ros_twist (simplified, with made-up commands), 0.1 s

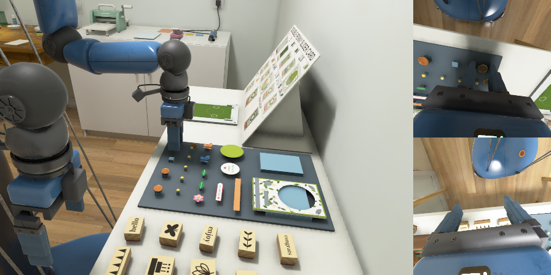R 230 -216 869, -8 0 -100, 0 100 0, 94. L 360 122 827, 0 0 -100, 8 100 0, 30. Base. Camera 461 -508 1226, -3 86 -52, 100 6 4

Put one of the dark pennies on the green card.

right_twist: {linear: {x: 0.000, y: 0.000, z: 0.000}, angular: {x: 0.00, y: 0.00, z: 0.00}}
right_gripper: {position: 0.094}
left_twist: {linear: {x: 0.000, y: 0.000, z: 0.000}, angular: {x: 0.00, y: 0.00, z: 0.00}}
left_gripper: {position: 0.012}
cmd_vel: {linear: {x: 0.000, y: 0.000}, angular: {z: 0.00}}
